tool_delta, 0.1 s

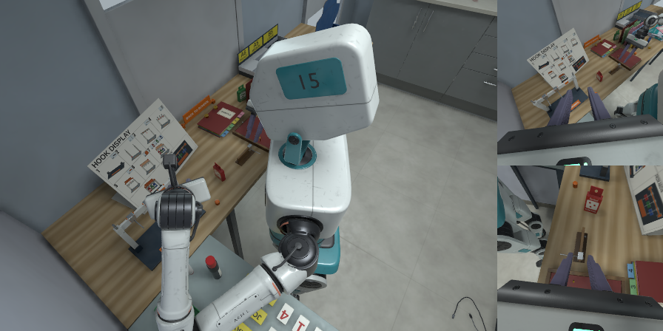R -29 923 868, -31 87 -39, -80 -2 60, 36. L -212 595 389, -26 71 66, 93 0 36, 38. Base. Camera 1012, -4 79 61, 100 5 0

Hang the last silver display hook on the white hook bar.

R496500509500499500500 L500500500 B500500500
